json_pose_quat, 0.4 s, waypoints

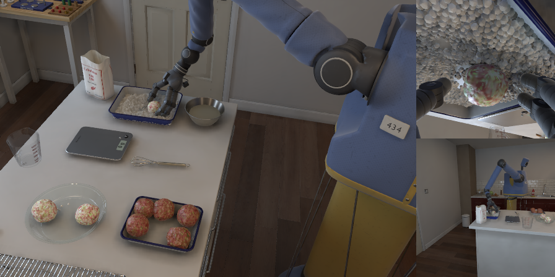R 18 -964 950, 52 -29 -80, 47 88 -1, 94, tips 0 -59 177, 15 57 178, -15 57 179. Base. Camera 1088 -60 1890, -67 -40 -62, -55 83 6
{"arm": {"position": [0.018, -0.964, 0.950], "rotation": [0.303, 0.228, 0.921, -0.083], "gripper": 0.094, "thumb": [0.000, -0.059, 0.177], "index": [0.015, 0.057, 0.178], "middle": [-0.015, 0.057, 0.179]}, "base": [0.000, 0.000, 0.000]}

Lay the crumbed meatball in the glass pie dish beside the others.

{"arm": {"position": [0.021, -0.965, 0.966], "rotation": [0.099, 0.122, 0.987, -0.018], "gripper": 0.095, "index": [0.015, 0.058, 0.178], "middle": [-0.015, 0.058, 0.178]}}
